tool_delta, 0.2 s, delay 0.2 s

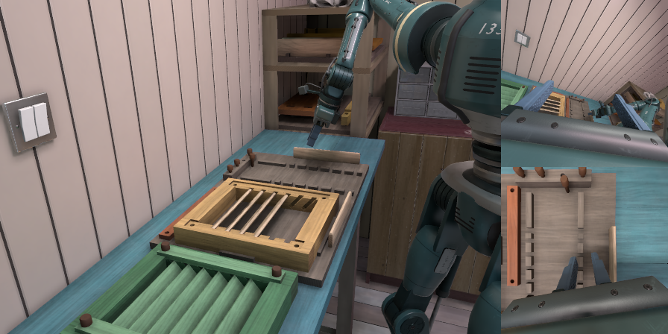R 173 416 1212, -35 93 13, 18 -7 98, 27. L 280 -46 700, -75 18 63, 55 -35 76, 110. Base. Camera 529, -1 38 92, 100 4 0

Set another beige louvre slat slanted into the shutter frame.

R452551500501492520500 L500500500 B500500500
